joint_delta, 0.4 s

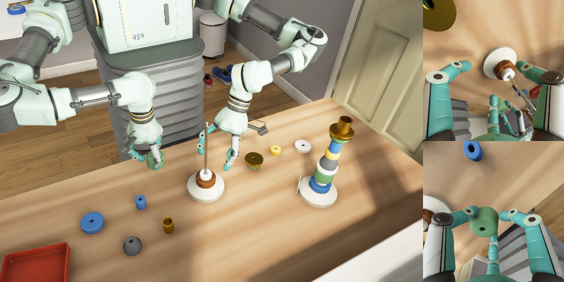R joints 81 35 -100 129 -136 100 56, 357 -125 77, 0 0 -100, -99 -15 0, 44, tips 0 -38 147, 17 10 143, -28 16 147. L joints 70 38 -85 118 -135 79 49, 450 57 87, 15 -38 -91, 97 -11 20, 89, tips 0 52 147, 45 -26 147, -46 -26 147. Torso joints 365. Camera 991 -264 724, -65 35 -68, 46 89 2

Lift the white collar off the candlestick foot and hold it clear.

R470498483485468480504485t500508498i500500500m507490497 L500500500500500500500501t500500500i499501500m500500500
